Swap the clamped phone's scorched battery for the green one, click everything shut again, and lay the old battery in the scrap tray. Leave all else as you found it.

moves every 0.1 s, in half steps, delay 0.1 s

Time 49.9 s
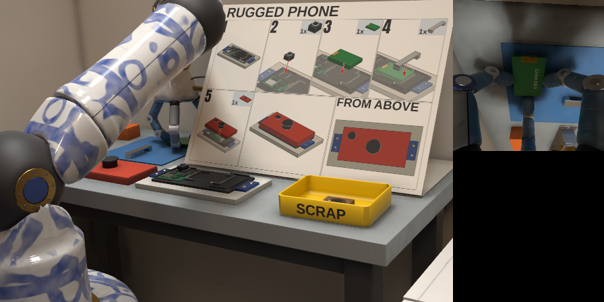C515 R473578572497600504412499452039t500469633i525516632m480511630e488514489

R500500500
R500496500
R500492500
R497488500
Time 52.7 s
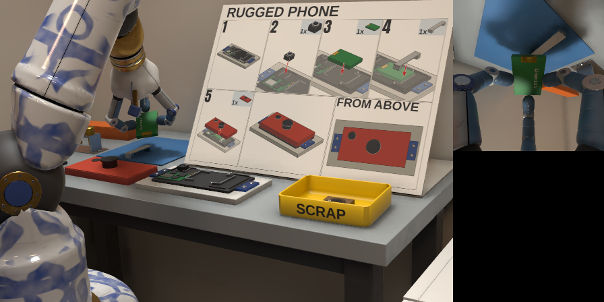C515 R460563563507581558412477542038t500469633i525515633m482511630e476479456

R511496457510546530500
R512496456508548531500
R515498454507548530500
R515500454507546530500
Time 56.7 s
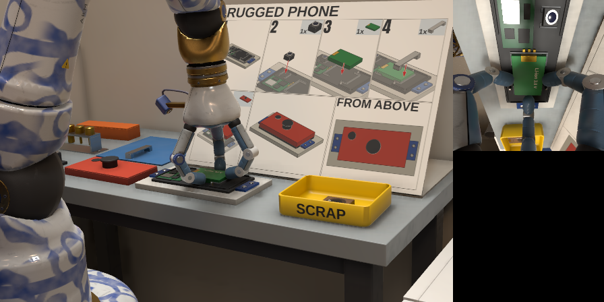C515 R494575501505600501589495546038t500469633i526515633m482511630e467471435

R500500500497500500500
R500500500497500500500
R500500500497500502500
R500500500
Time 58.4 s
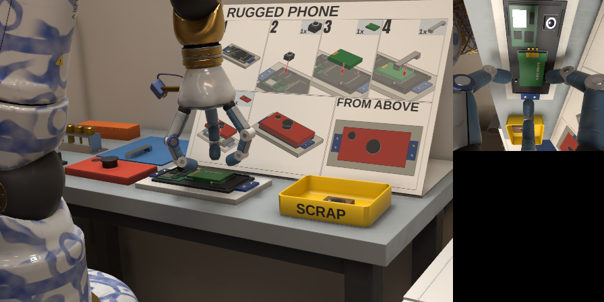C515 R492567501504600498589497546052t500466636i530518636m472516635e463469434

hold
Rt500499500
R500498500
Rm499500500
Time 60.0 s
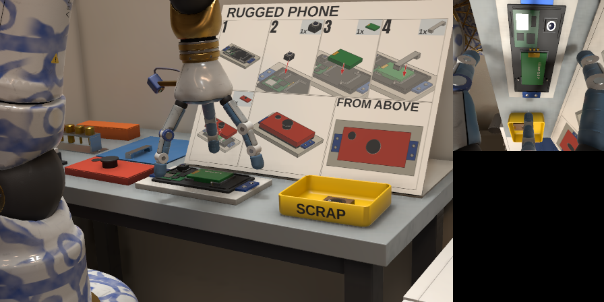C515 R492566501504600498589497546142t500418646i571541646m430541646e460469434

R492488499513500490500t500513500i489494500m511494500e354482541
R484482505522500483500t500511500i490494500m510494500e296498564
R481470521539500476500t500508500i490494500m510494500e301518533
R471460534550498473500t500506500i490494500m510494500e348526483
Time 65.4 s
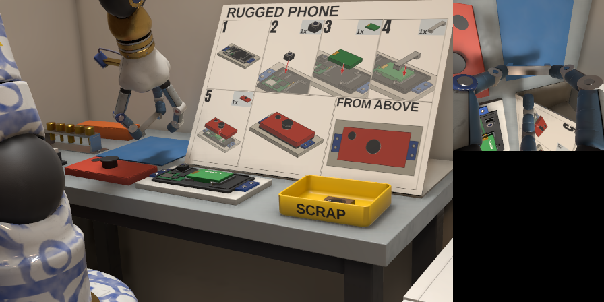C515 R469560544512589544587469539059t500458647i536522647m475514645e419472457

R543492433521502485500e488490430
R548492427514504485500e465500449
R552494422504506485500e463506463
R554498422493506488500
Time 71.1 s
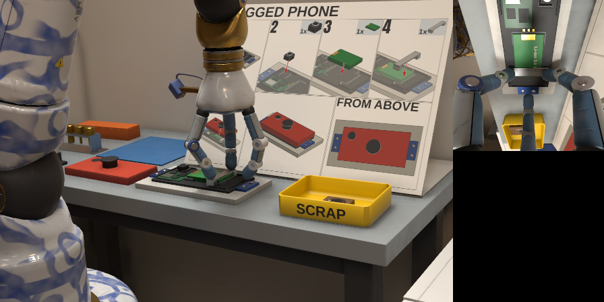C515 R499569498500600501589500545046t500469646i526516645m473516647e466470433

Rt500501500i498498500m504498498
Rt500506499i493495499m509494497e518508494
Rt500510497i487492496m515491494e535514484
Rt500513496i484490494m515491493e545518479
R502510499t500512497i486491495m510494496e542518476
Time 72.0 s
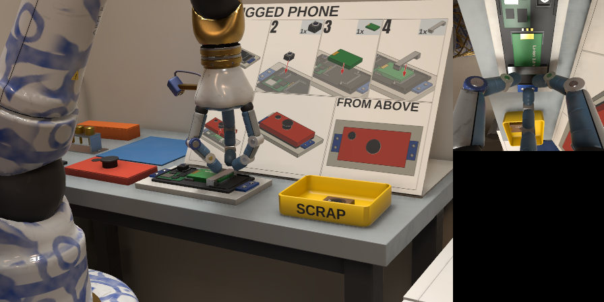C515 R499566499503600504590495544021t500477643i515509642m486508642e472473425

R455470521545500469500e452500416
R438472531548498474500e462508421
R424478542545496484500e470506445
R415484550539494496500m499500500
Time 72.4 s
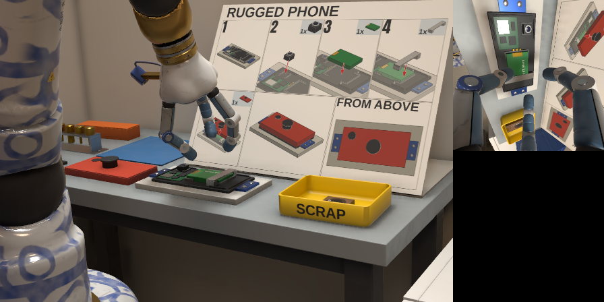C515 R489559504525591535585463537050t500467646i528516647m472517647e460472408

R412490553526494508500
R412496553512494516500
R410504557495494521500
R414512559481494524500e498482591
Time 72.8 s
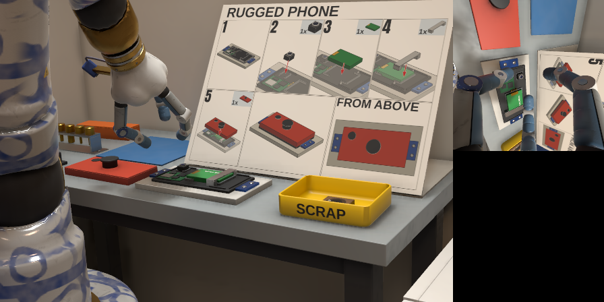C515 R470556516521582553585458532050t500467647i528517647m471517647e455470410

R423520554463496525500
R432524546450498520500
R444522539448498514500
R458520531454498512500
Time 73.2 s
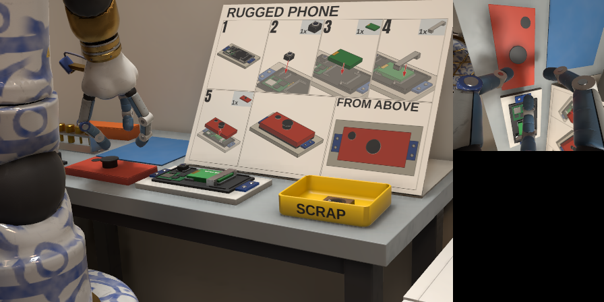C515 R453561527506595529590482541051t500467647i529517647m471517647e446466435

R475520521464498509500
R488520511475498506500
R495510504
R498502501497500500500
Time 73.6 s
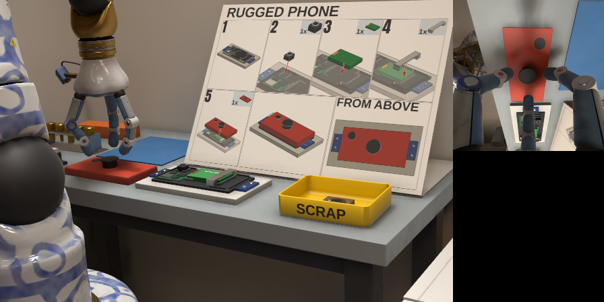C515 R447566531501600501590499544051t500467647i529517647m471517647e423472459

hold
R500500500
R500502500t500503500i497498500m503498500
R502510499t500502499i497498499m503498499
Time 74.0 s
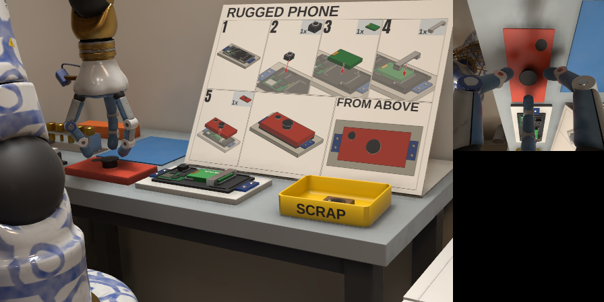C515 R447566531501600500590499544051t500467647i529517647m471517647e422473460

R502520499500502500500t500507498i491495497m509495497
R502522499t500501500i499499500m501500500
R500518500t500505499i494497498m506497498
R500510500t500499502i503502502m498501502
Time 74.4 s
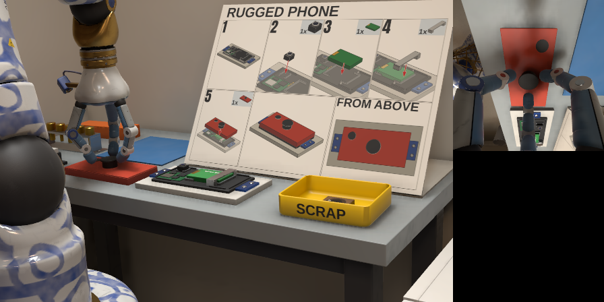C515 R447570531501600500590499543038t500471645i523513645m477513645e422473461

Rt500502499i497498499m504498499
Rt500498501i503502502m497502502
Rm498501501
Rt500501501i499500501m501500501
Rt500508500i493496500m507496500
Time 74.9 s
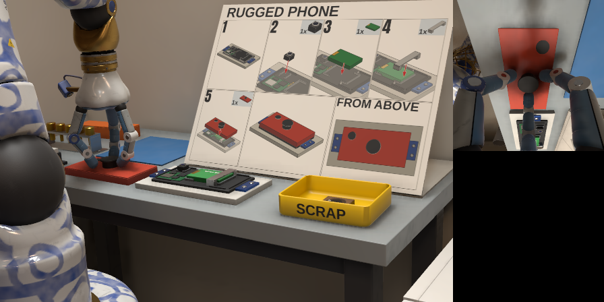C515 R447571531501600500590499543040t500471646i524514646m476514646e421474462

Rt500512500i490494500m510494500
Rt500504500i498498500m502498500
Rt500503498i495497497m505497497
Rt500507496i489493494m511493494
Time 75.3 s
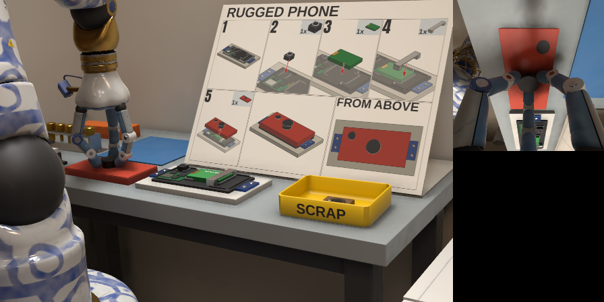C515 R447571531501600500590499543028t500478647i519511647m481511647e421474462

Rt500512494i484490491m516490491
Ri485492493m515492493
R500496500i486492493
R500484500
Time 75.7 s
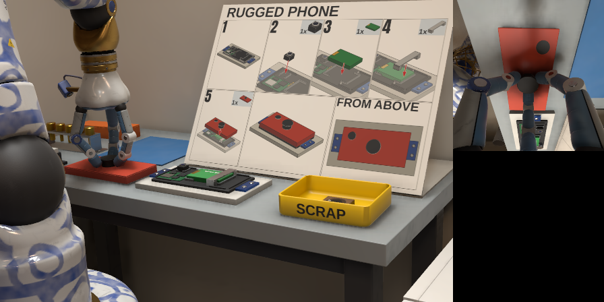C515 R447571531501600500590499543025t500479646i517510646m483510645e421474462

R500476500
R500484500
hold
hold
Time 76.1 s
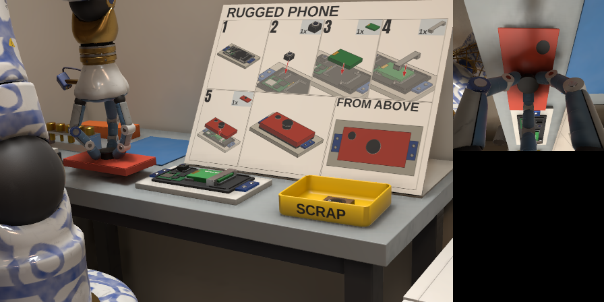C515 R447568531501600500590499543025t500479645i517510646m483510645e422473460

R503482498509500498500
R505464494519500499500
R515460484532500496500
R529470476544500492500
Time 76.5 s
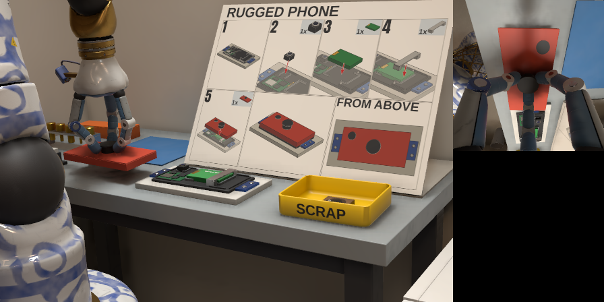C515 R448564530501600507590496543025t500479645i517510646m483510645e426470454

R545476467550500487500e672492360
R559476462551500485500e635516363
R571476455540500480500
R581484448523502481500
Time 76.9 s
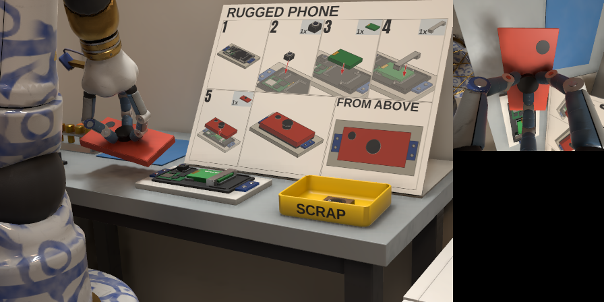C515 R457558525509590542589474538024t500479645i517510645m483510645e457468425

R585496450501502484500
R586506451480504490500m513492493e516510478
R582516456462504499500e521502519
R573522464450502510500e516492558
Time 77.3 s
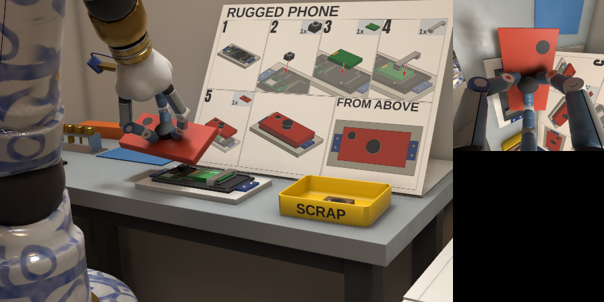C515 R476557513519587545586463536024t500479645i517510646m483510645e463472409

R553526474449500518500e506486582
R535526484455500521500e505488591
R521520492466500518500e513498575
R512514496477500512500e524506549
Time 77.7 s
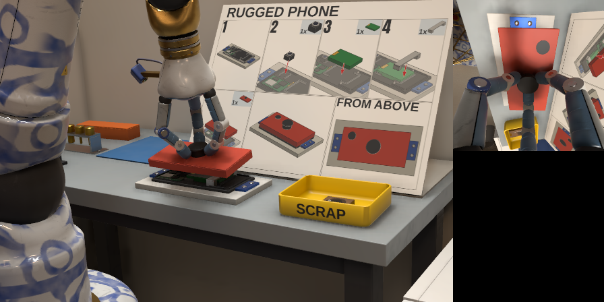C515 R488563506507599512589488545024t500479645i517510645m483510645e467471425

R506508498488500507500e518506524
hold
hold
hold
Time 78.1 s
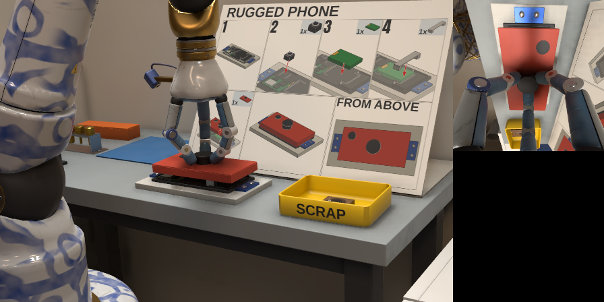C515 R489566505500600501589499546024t500479645i517510645m483510645e470472431

R497506502
R495512504
R497512502
R498510501
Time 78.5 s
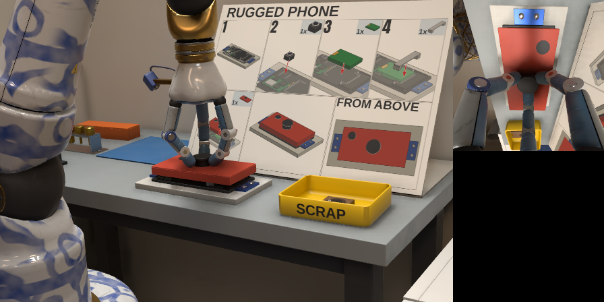C515 R488567506501600501589499546024t500479645i517510645m483510645e471472432

R500510500
R500514500
R502520499
R502524499
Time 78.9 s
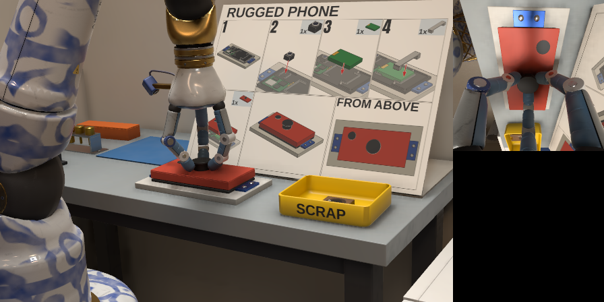C515 R488568506501600501589499546024t500479645i517510645m483510645e472472433

R502524499
hold
hold
R502516499
R502508499
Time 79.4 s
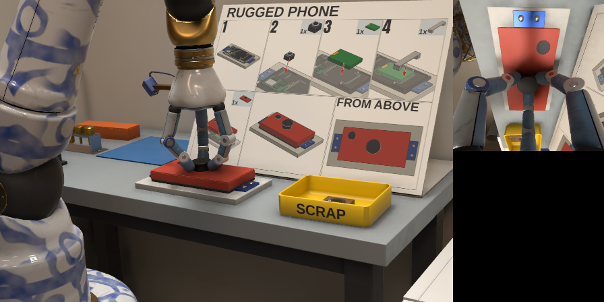C515 R488569506500600501589499546024t500479644i517510645m483510645e472473433

R502500499
R502494499
hold
hold
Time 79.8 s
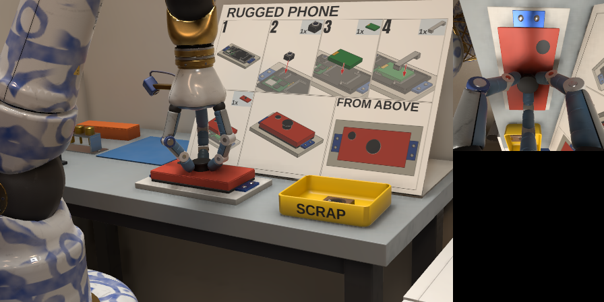C515 R488569506500600501589499546024t500478645i517510645m483510645e472473433

Rt500508497i489494495m510494495
Rt500503499i496498498m504498498
R502498499t500499500i501500500m499500500
Rt500499500i501501500m499501500
Rt500498500i501501500m498501500
R500494500t500498500i501501500m498501500
R499474498t500494500i506504500m494503500
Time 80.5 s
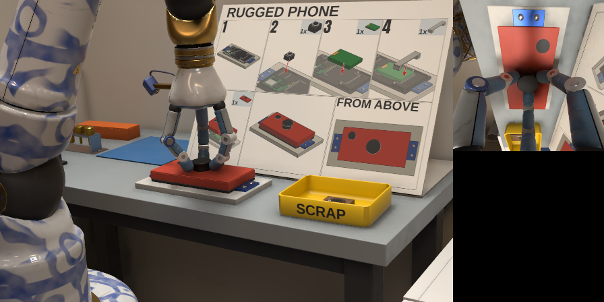C515 R488568506501600501589499546030t500476646i520511646m481511646e471472433

R498454497503500498500t500487500i512508500m489506501
R493448490512500493500t500483501i516510500m485509501e464488455
R488448484520500487500t500481501i517510501m483510501e476496423
R485454476525500484500t500488500i512507500m486508500
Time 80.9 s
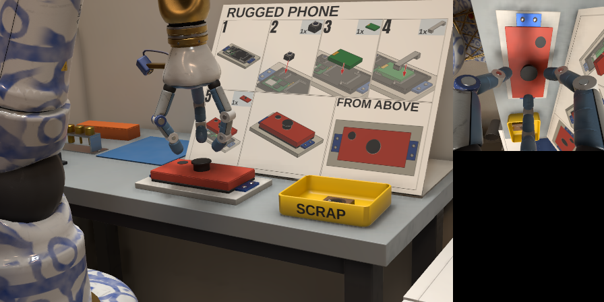C515 R487558505505600508589492545057t500461646i532519646m470517646e465470427

R484460475529500481500
R484460475530500480500t500498500
R484460475530500480500
R485464476529500481500
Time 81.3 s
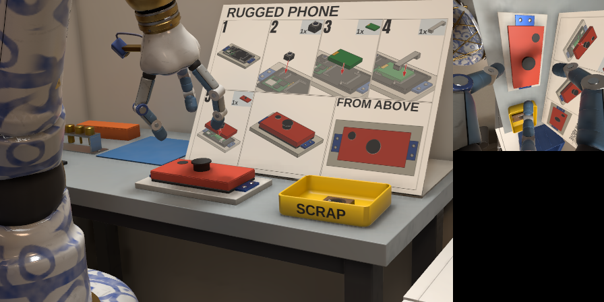C515 R484548500520593530586469541079t500452646i541524646m459524646e464474405

R486468478527500483500
R490474483522500486500e495534439
R493482488514500492500
R496490495506500495500
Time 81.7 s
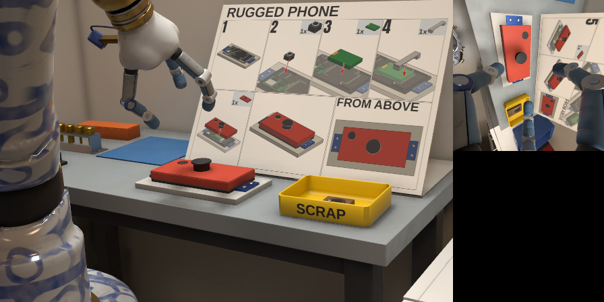C515 R481541496531583546581451533080t500452647i541524646m458524646e462482387

R499496498
hold
hold
hold
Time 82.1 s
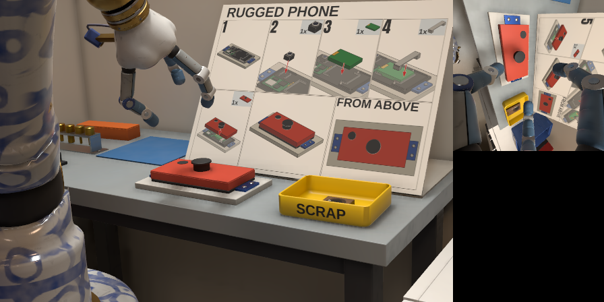C515 R481540495532582548580450532080t500452647i541524646m458524646e461484384

hold
hold
hold
hold
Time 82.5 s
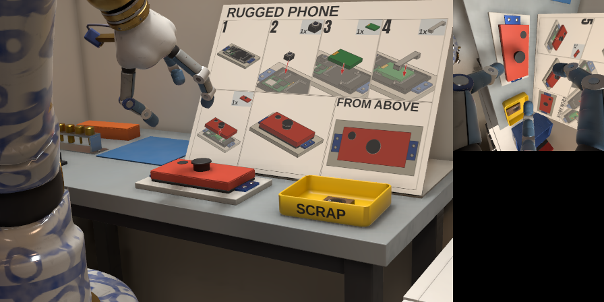C515 R481541495532582548580450532080t500452647i541524646m458524646e461483385

hold
hold
hold
hold
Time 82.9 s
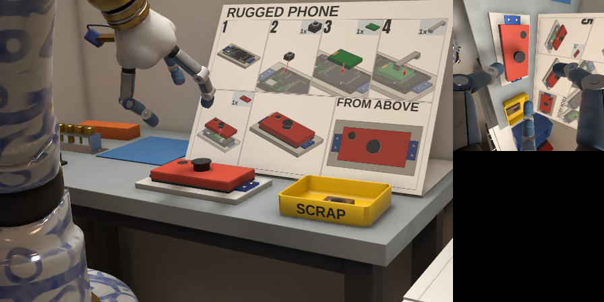C515 R481541495532582548580450532080t500452647i541524646m458524646e461483385

done
